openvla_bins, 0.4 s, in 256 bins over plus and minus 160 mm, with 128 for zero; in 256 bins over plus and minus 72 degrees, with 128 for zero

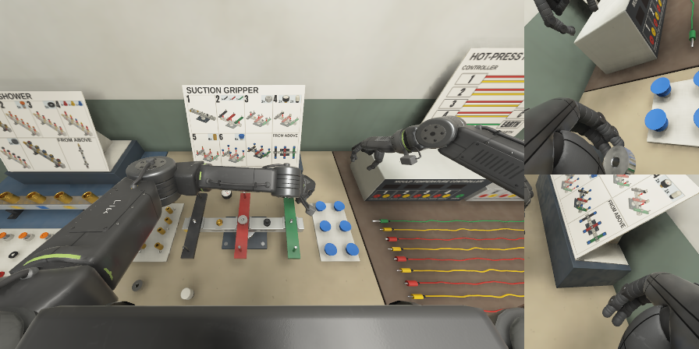R 326 -39 570, 0 62 79, -64 -60 47, 40, tips 13 13 105, 20 65 106, 5 65 105, -9 34 55, -18 33 50. L 135 77 583, 1 60 80, -71 56 -42, 23, tips 13 -20 104, 21 -56 105, 5 -56 105, -9 -36 47, -18 -35 42. Base. Head 0 52. Camera 649, 0 -61 -79

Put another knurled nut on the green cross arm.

128 128 128 128 128 128 126 128 128 128 128 128 128 128 128 128 128 128 128 128 128 128 106 156 101 128 122 121 26 128 128 128 128 128 128 128 128 128 128 128 128 128 128 128 128 128 128 128 128
